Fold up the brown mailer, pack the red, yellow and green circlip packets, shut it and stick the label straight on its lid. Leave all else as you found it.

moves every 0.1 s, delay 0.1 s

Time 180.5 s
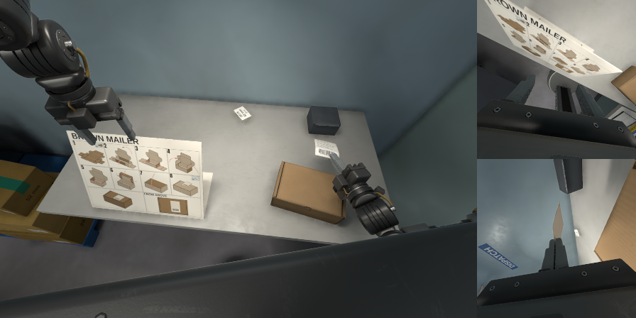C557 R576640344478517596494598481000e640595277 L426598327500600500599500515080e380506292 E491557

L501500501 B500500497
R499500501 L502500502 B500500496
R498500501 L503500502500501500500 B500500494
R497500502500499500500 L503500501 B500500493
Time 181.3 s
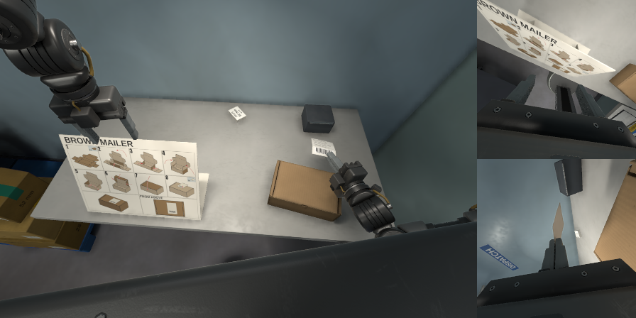C557 R573640346477517596494598481000e639596279 L427598328500600500599500514080e381506293 E491557

R491500505500498500500 B500500487
R490500505500497500500 L503500501 B500500486
R488500506500497500500 B500500486
R487500506500497500500 L502499501500501500500 B500500484
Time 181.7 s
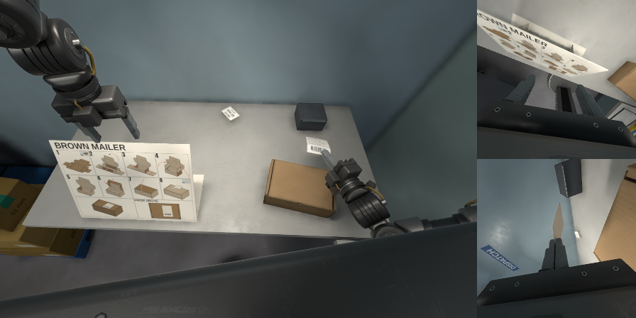C557 R570640348474517595495598481000e638597281 L428598329500600500599500514080e382506293 E491557

R486500507500497500500 L502500501 B500500483
R485500507500497500500 L502500502 B500500482
R484500507500496500500 L502500502 B500500482
R483500507500496500500 B500500480
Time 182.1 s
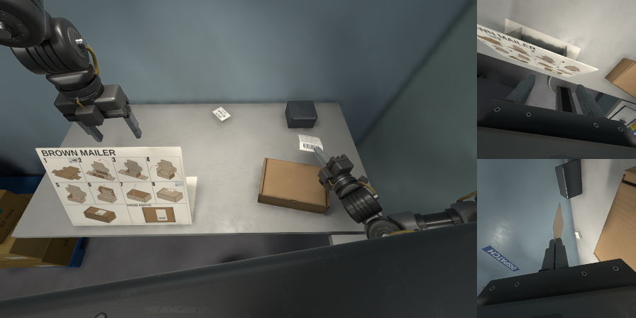C557 R564641351470517594496598481000e636598283 L429598329500600500599500513080e383506294 E491557

R482500508500496500500 L502500501500501500500 B500500479
R481499508500496500500 B500500479
R480499508500495500500 B500500479
R479500508499495500500e492500513 L501500500 B500500478
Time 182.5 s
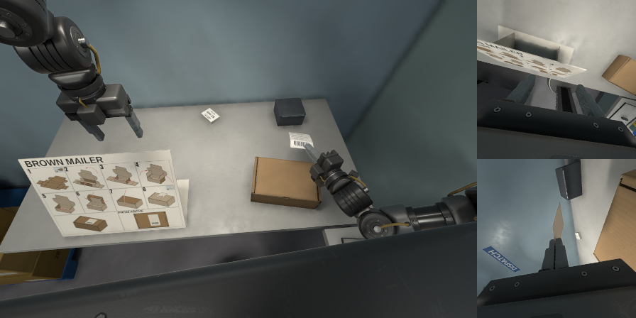C557 R556641354464517592497598481000e634599287 L430598330500600500599500512080e383506294 E491557

R478500508500495500500 L501500501 B500500477
R478500507500495500500 L502500501 B500500477
R478500507500495500500 B500500476
R477499507500495500500 L501499500500501500500 B500500475
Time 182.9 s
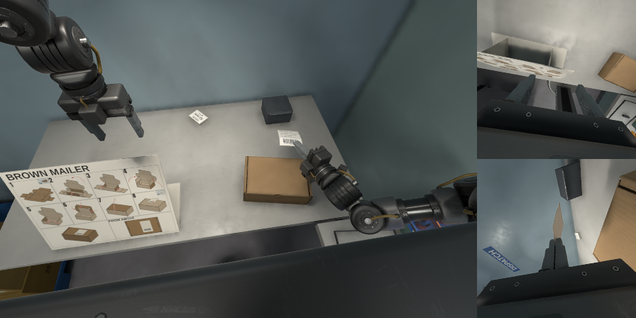C557 R548641357458517589498598480000e630600291 L430598330500600500599500512080e384506294 E491557

R476500507500495500500 L501499500 B500500475
R475500507500495500500 B500500476
R474499507500495500500 L500500500 B500500475
R474499506500495500500e487501514 B500500475
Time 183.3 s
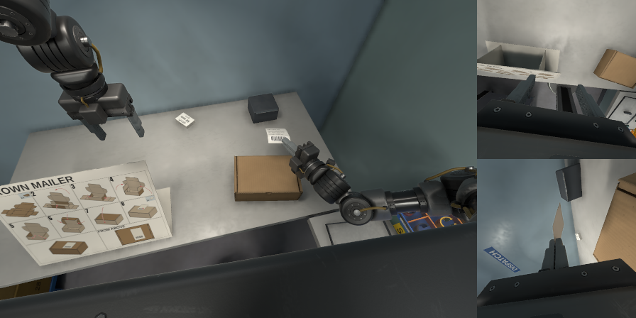C557 R537641360452517586499598480000e626601296 L431598330500600500599500511080e384506295 E491557

R474500505500495500500 B500500475
R474500505500494500500 B500500476
R474500504499494500500 B500500476
R474500504500495500500 B500500476
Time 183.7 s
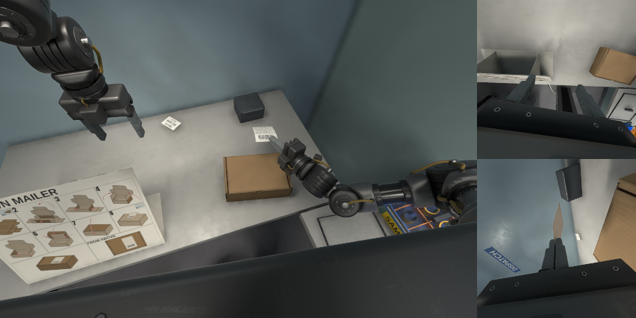C557 R527641362446517582501598480000e620603301 L431598330500600500599500511080e384506295 E491557

R474500503500495500500 B500500476
R474500502500495500500 B500500476
R475499502500495500500 B500500477
R475500502500495500500e486499513 L499500499 B500500478
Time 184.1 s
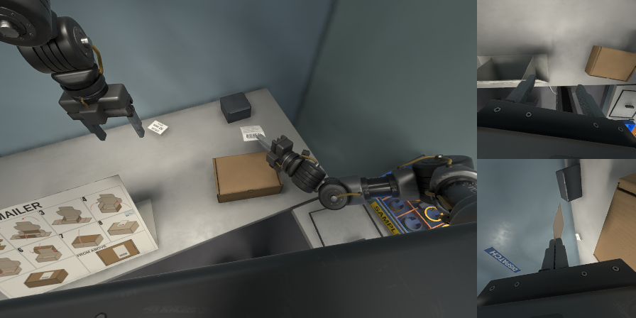C557 R517641364440517578502598480000e615604305 L431598330500600500599500511080e384506295 E491557

R475499502500495500500 B500500478
R476500501500495499500 B500500478
R477500500500495499500 L499500499500499500500 B500500479
R477499500500495500500 L498500499 B500500480
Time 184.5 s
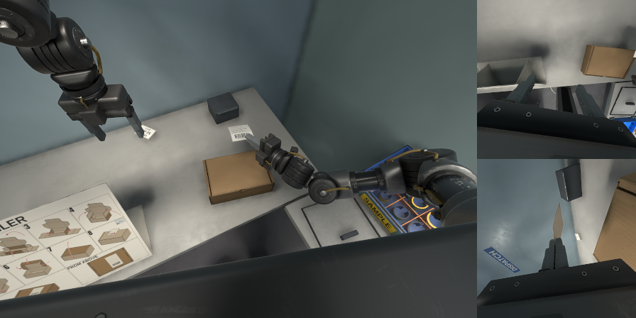C557 R507641364435517574504598481000e609604309 L430598330500600500599500511080e384506295 E491557

R478500500500495500500 L498500499 B500500481
R478500499499495500500 L498500499 B500500482
R479500499500496500500 L498500499 B500500483
R480500499500496500500 L498500499500499500500 B500500484
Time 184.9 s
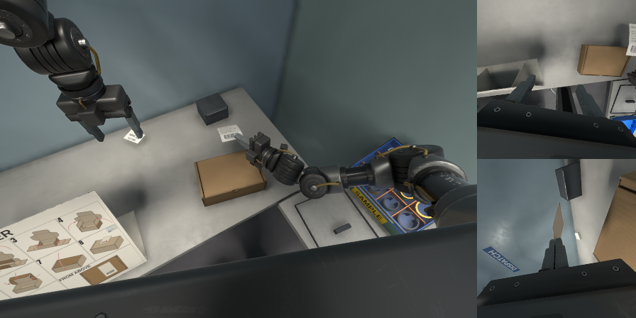C557 R498641364430517569505598481000e604605312 L429598329500600500599500512080e383506294 E491557

R481500498500496500500 L498500498 B500500485
R483499499500496500500e489498509 L498499498 B500500486
R484500498500497500500e489498508 L498499498 B500500487
R485500498500497500500 L498500499 B500500488
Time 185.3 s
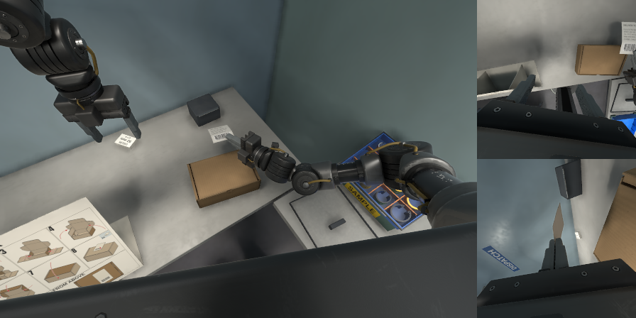C557 R490641364426517566506598481000e599605315 L429598329500600500599500513080e382506294 E491557

R486500498500497500500 L498500499500499500500 B500500490
R487500499500497500500 L498500498 B500500491
R488499499 L498500498 B500500492
R490499498500498500500 L498500498 B500500493
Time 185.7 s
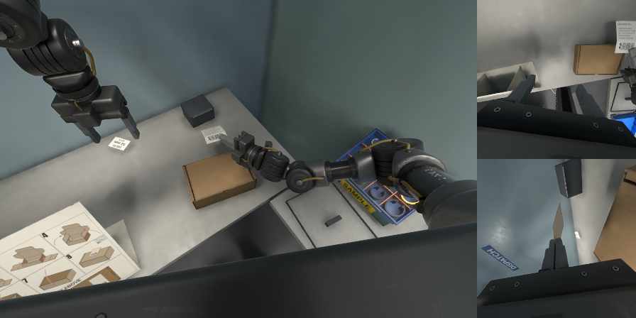C557 R484641363424517563507598482000e595605316 L428598328500600500599500514080e382506294 E491557

R491500498 L498500498 B500500494
R493500499500498500500 L498500498500499500500 B500500496
R494500499 L498500498 B500500497
R495500499 L497500498
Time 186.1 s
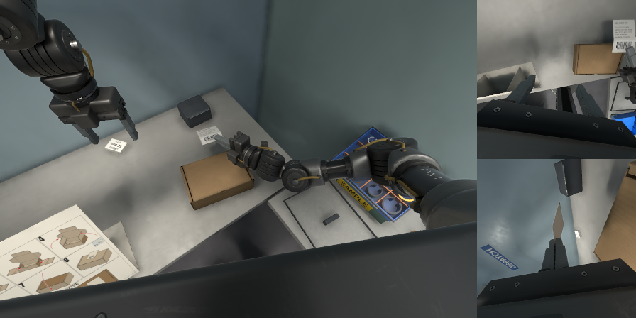C557 R481641363422517561507598482000e593605317 L427598328500600500599500514080e381506293 E491557

R496500499 L497500498500499500500
R497500499500499500500
R498499500 L498499499
hold
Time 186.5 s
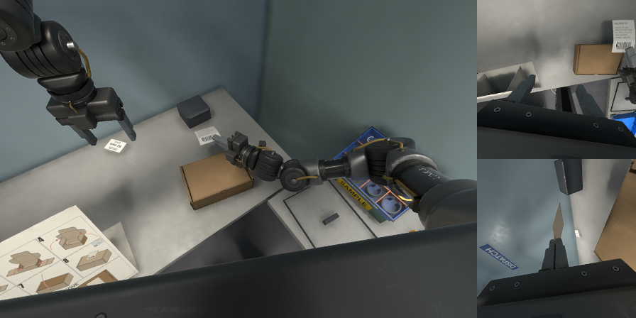C557 R480641363422517560507598482000e592606317 L426598327500600500599500515080e380506293 E491557

hold
hold
R509505475 L521513510500498500484
R517510450 L542527521500496500460
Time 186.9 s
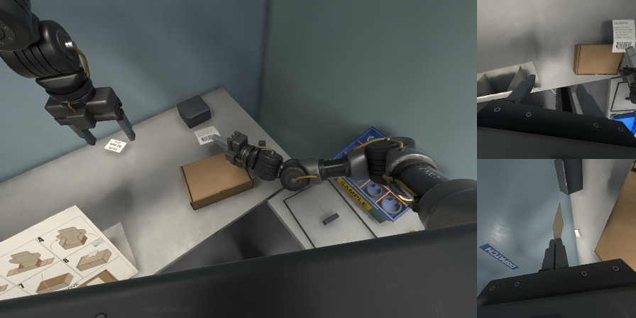C557 R480641362422517560507598482000e592605317 L426598327500600500599500516080e380506292 E491557

R521516441e519521471 L555535527500494500460
R520517451500500500500 L557534528500493500460
R512516467 L556535527500492500460
R505512482 L553536527501492500460e554527530
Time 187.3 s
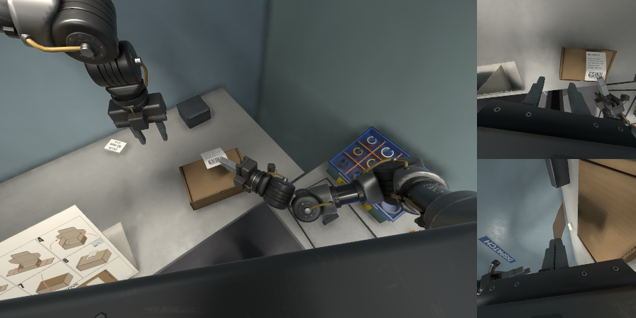C557 R487647341422518560508598481000e598612307 L447612338500600499597501524038e396515308 E491557

R500506494 L551536527501491499469
L551534527501491499500
R500501500 L550532525501493500500
L545528522501495500500
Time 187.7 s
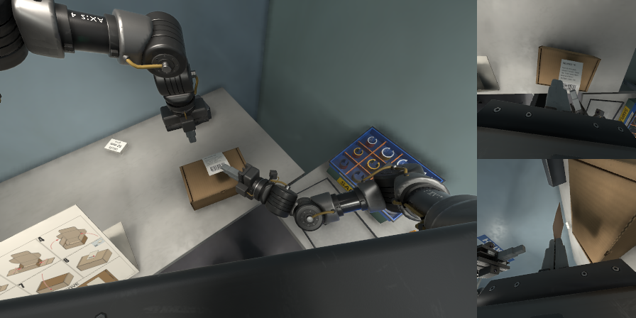C557 R488649338422517560508598482000e600615304 L469626349500600499594500535000e419527319 E491557

L531519515
L517511508
L506504504
hold
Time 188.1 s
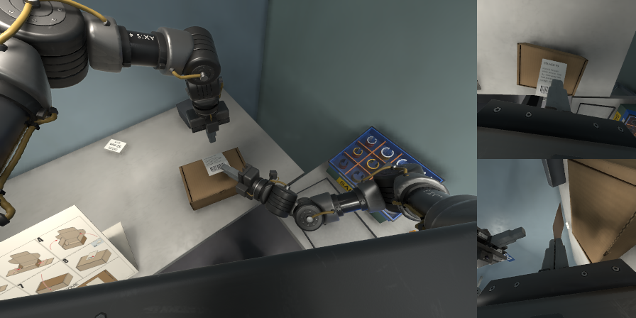C557 R488649338422517560508598482000e599615304 L479633354500600500592500538000e434536322 E491557

hold
L500500500
hold
hold
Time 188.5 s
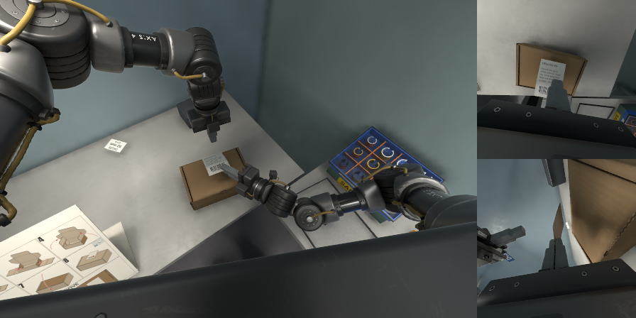C557 R488649338422517560508598482000e600615304 L480633354500600500592500538000e435536322 E491557

hold
L499500501
hold
hold
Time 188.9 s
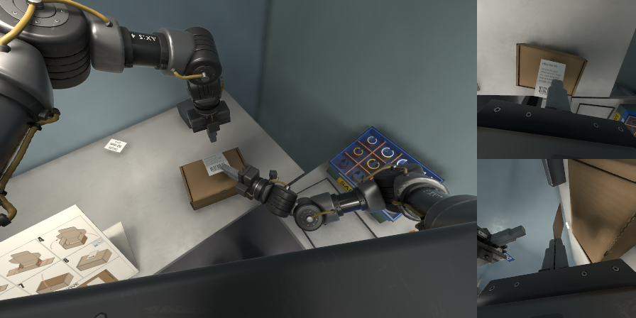C557 R488649338422517560508598482000e600615304 L480633355500600500592500538000e435536322 E491557

hold
R504513504500501500500 L499519501
R508526508 L498538502
R508530504500501500500 L498550502
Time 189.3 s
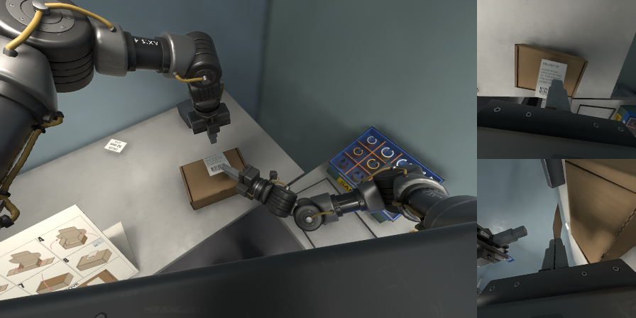C557 R489652339422517560508598482000e599615304 L479638355500600500592500538000e435538322 E491557

R506525498 L500549502
R503519494 L501544499e509531499
R502515494 L500537498e509526499
R501512495 L500530498e507522498
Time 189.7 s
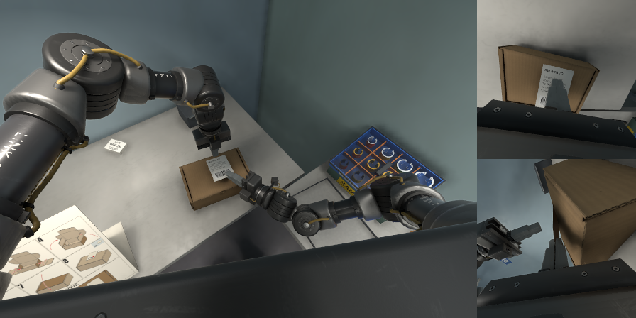C557 R491662338423517561507598482000e598619300 L479657355500600500592500538000e439552322 E491557

R501511496 L500525499e506519498
L500520500e504517498
L500516500e503515498
L500511500e501512498
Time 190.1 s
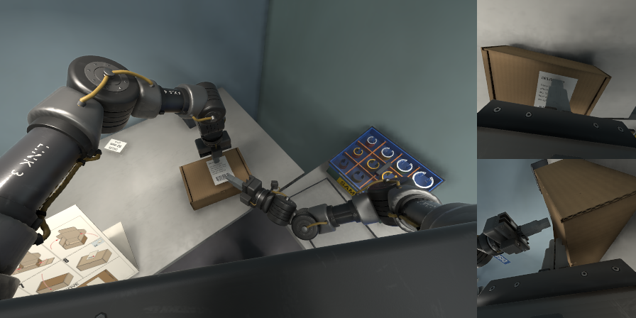C557 R491665337423517561507598482000e597621298 L479667355500600500592500538000e442560321 E491557

L500508499e501510499
R500501500 Le500509499
hold
R500501501 L500507500
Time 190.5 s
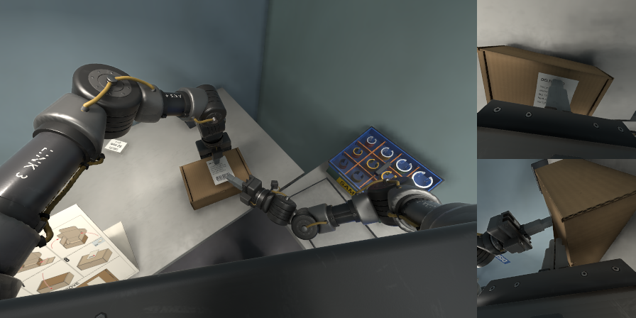C557 R491666338423517561507598482000e597621299 L479668356500600501592500538000e442564322 E491557

hold
hold
hold
R500499501500500500514
R500497501
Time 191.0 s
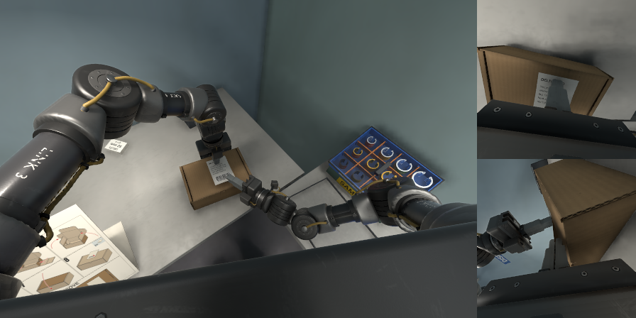C557 R491666338423517561507598482000e597621299 L479668355500600501592500538000e442564322 E491557

R502496500
R505496497
R513498490e511497498
R521499485 L500506500
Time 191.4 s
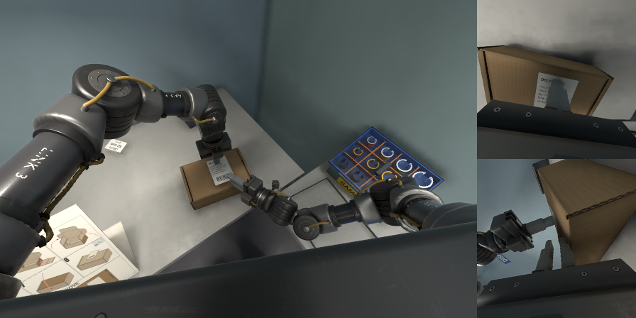C557 R493664337423517561507598482014e599620299 L480668355500600501592500538000e442564322 E491557

R526497482 L501500498
R527493480500500500536 L502495495
R525485481 L507493483
R522477482500500500540 L510495474
